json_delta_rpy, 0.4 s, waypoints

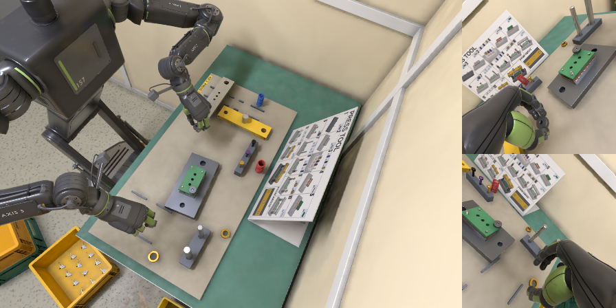R 442 -285 166, -1 0 -100, 97 25 -1, 37, tips 15 20 125, 24 73 126, 6 72 125, -10 40 66, -21 39 60. L 405 87 119, 0 0 -100, -98 22 0, 17, tips 16 -30 124, 24 -61 125, 6 -63 125, -10 -43 56, -22 -42 51. Base. Camera 719 -380 972, -16 44 -88, 89 46 7

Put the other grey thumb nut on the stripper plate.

{"right": {"position": {"x": -0.8, "y": -0.6, "z": -0.7}, "thumb": {"thumb_x": 0.1, "thumb_y": -0.7, "thumb_z": 0.1}, "index": {"index_x": 0.0, "index_y": 0.8, "index_z": 0.0}, "middle": {"middle_x": -0.1, "middle_y": 0.3, "middle_z": -0.2}, "ring": {"ring_x": 0.0, "ring_y": 0.1, "ring_z": -0.3}, "little": {"little_x": 0.2, "little_y": -0.1, "little_z": 0.0}}, "left": {"position": {"x": 38.5, "y": -87.7, "z": -2.5}, "rotation": {"roll": 0.0, "pitch": -0.2, "yaw": 21.3}, "grip": 0.03, "thumb": {"thumb_x": 1.4, "thumb_y": -13.0, "thumb_z": -3.9}, "index": {"index_x": -1.5, "index_y": 7.3, "index_z": -2.4}, "middle": {"middle_x": 0.0, "middle_y": 6.4, "middle_z": -2.3}, "ring": {"ring_x": -0.1, "ring_y": -0.3, "ring_z": -0.1}, "little": {"little_x": 0.7, "little_y": 0.9, "little_z": 0.7}}}
